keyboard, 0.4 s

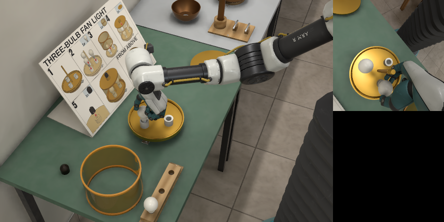R -77 1012 900, -46 88 13, 87 47 -14, 36, tips 15 20 124, 24 72 125, 6 71 126, -10 40 66, -21 39 59. Base. Camera 1115, -1 75 66, 100 1 0

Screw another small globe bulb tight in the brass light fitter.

> a1 s2 e35 x18 thumb 1 14 -2 index -1 -8 0 middle 0 -7 -1 ring 0 0 -5 little 1 2 -3
